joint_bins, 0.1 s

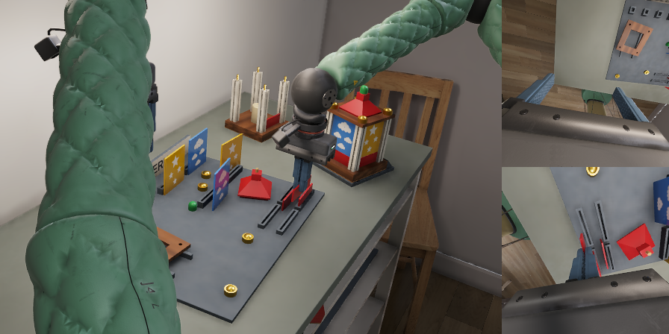R joints 123 40 -120 122 -72 72 -19, 635 -124 96, 0 0 -100, 100 2 0, 2. L joints 118 59 -90 105 111 -109 49, 686 363 340, 0 0 -100, 0 -100 0, 110. Torso joints 530. Base. Camera 216 852 709, 42 -77 -48, -85 -52 8

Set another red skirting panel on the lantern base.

131 133 128 125 131 134 122 1 128 128 128 128 128 128 128 255 128 128 128 128
